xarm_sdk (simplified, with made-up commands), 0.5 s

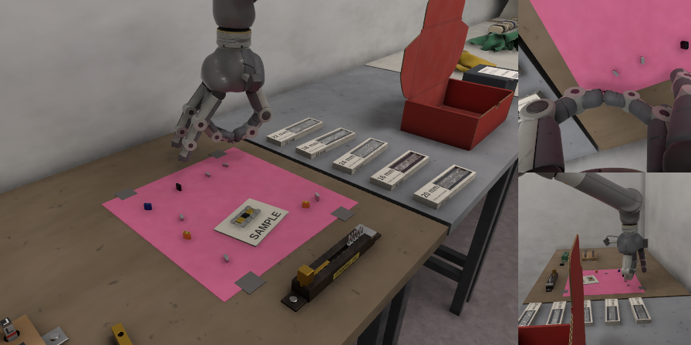R 769 23 47, 3 5 -100, 54 84 5, 0, tips 0 -13 157, 30 99 175, 0 8 160, -30 100 174. Base. Camera 316 577 379, 50 -71 -49, -82 -58 0
arm.set_servo_cartesian([769.2, 23.4, 47.4, 176.9, -0.1, 147.3])
arm.set_gripper_position(0)
arm.move_thumb(0.0, -13.4, 157.5)
arm.move_index(30.3, 99.4, 174.8)
arm.move_middle(0.0, 8.0, 159.8)
arm.move_ring(-30.3, 99.6, 174.1)
base.move(0.0, 0.0, 0.0)

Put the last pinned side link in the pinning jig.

arm.set_servo_cartesian([712.4, 50.4, 55.1, 176.8, -0.2, 135.2])
arm.move_thumb(0.0, -9.8, 155.2)
arm.move_index(30.3, 99.2, 174.8)
arm.move_middle(0.0, 0.8, 156.0)
arm.move_ring(-30.3, 94.6, 176.1)
